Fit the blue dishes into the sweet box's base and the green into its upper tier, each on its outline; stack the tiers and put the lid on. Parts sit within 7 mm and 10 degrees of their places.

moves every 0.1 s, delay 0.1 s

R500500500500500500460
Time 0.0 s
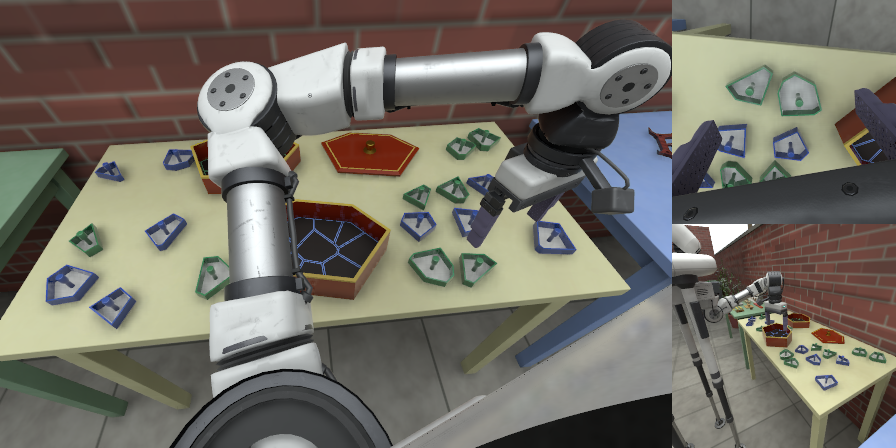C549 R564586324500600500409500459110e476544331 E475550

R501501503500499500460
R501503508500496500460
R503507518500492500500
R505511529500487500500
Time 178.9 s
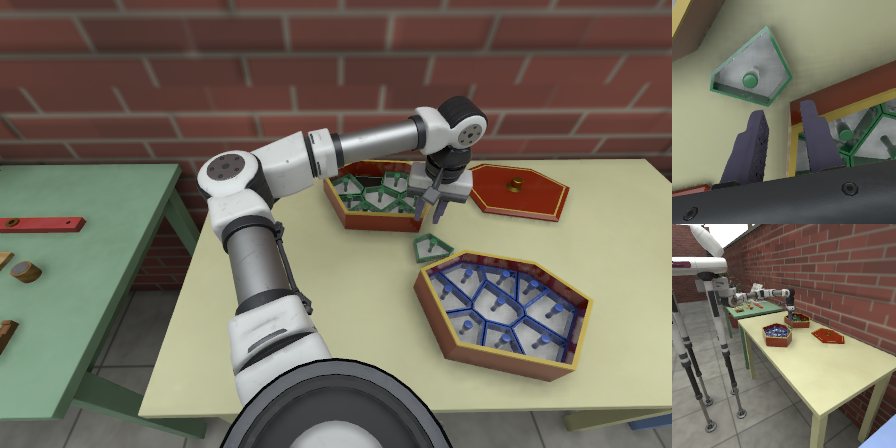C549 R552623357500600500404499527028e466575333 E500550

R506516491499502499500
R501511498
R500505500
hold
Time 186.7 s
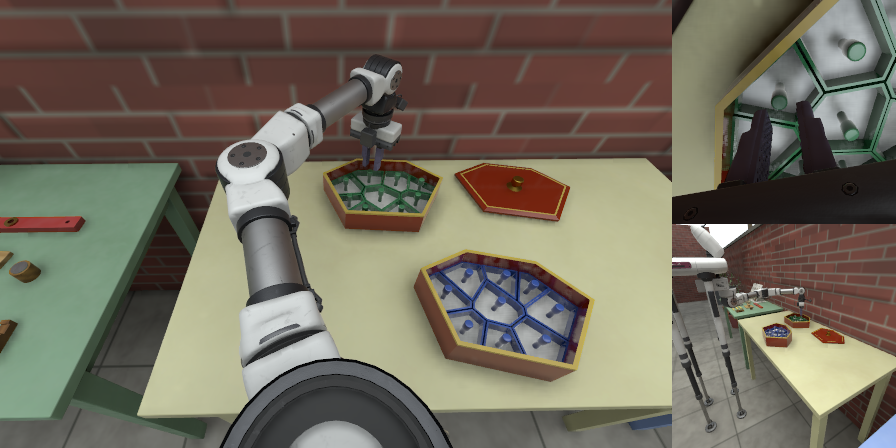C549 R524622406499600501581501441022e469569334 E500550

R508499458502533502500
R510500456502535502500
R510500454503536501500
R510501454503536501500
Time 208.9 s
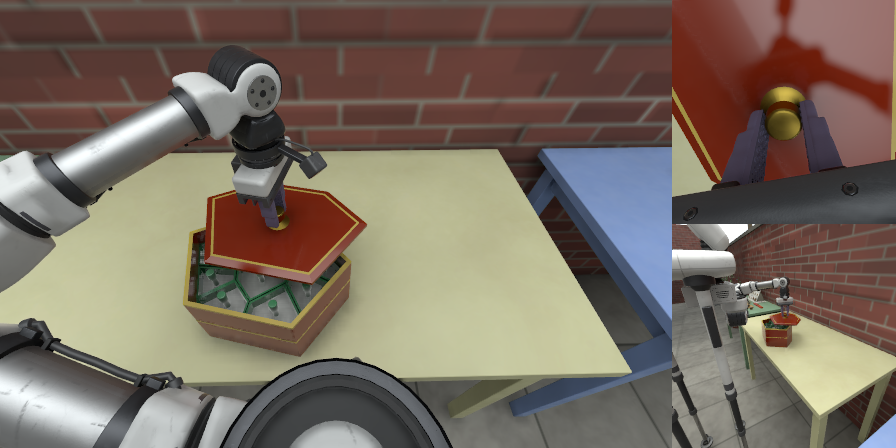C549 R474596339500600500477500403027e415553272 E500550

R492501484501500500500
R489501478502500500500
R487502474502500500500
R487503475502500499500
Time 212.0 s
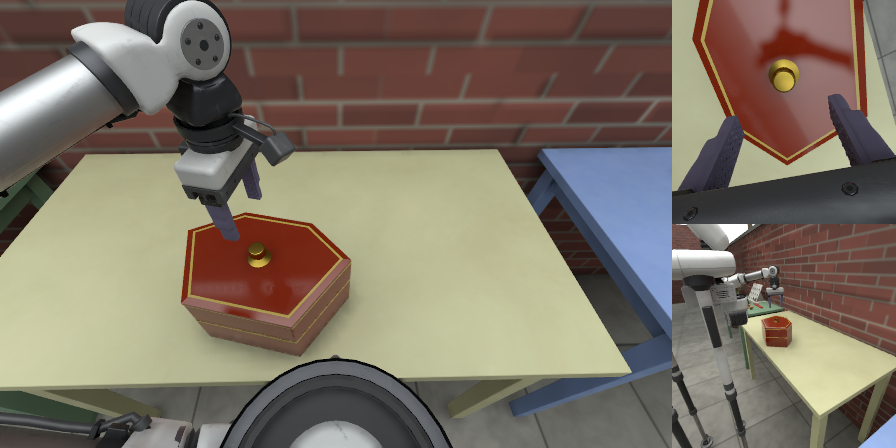C549 R467577324500600500478500403071e415542254 E500550

hold
hold
R500500500
hold
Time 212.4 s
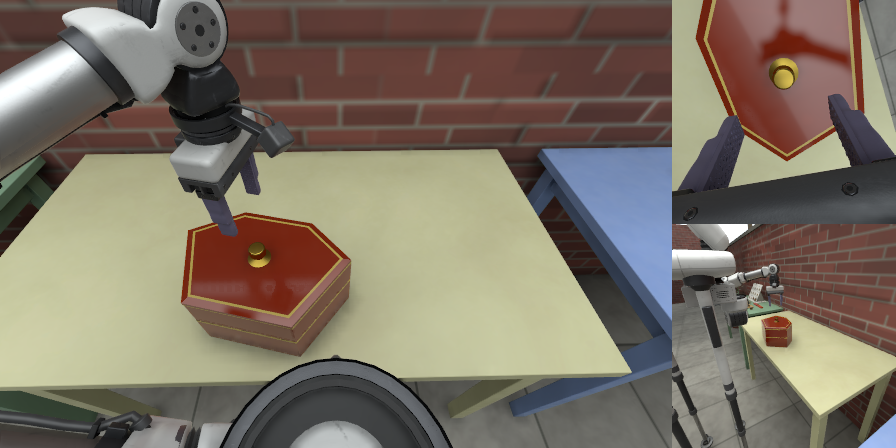C549 R467577324500600500478500403071e416542254 E500550

hold
hold
hold
hold
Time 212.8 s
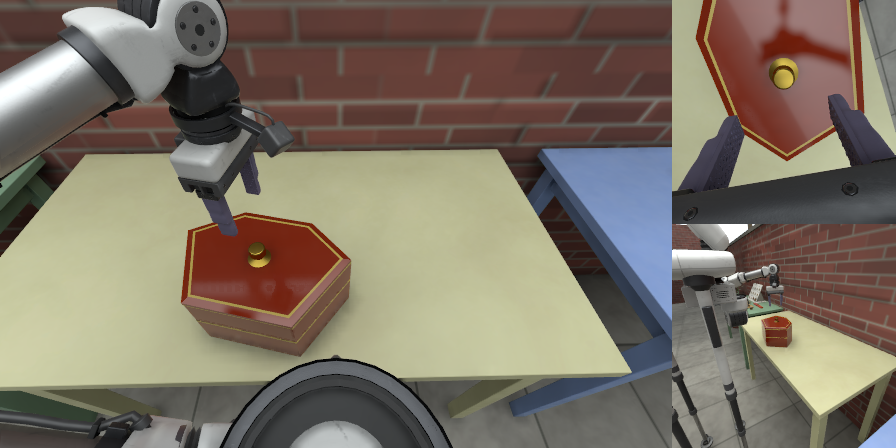C549 R467576324500600500478500403071e416541254 E500550

hold
hold
hold
hold
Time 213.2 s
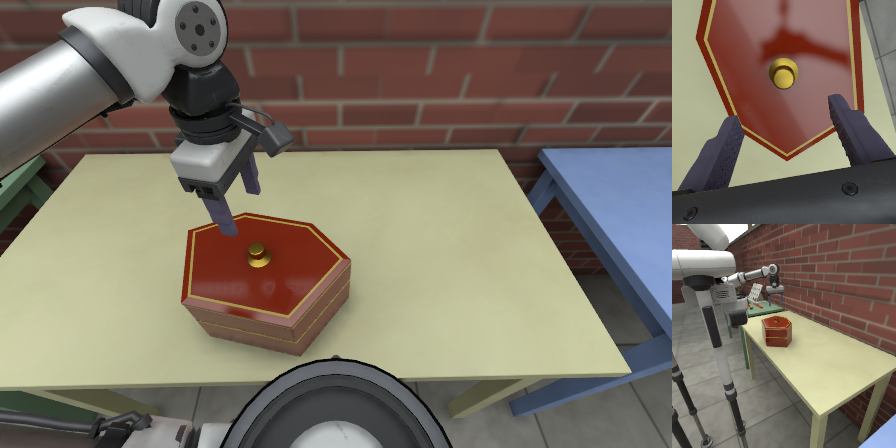C549 R467576324500600500478500403071e416541254 E500550

done
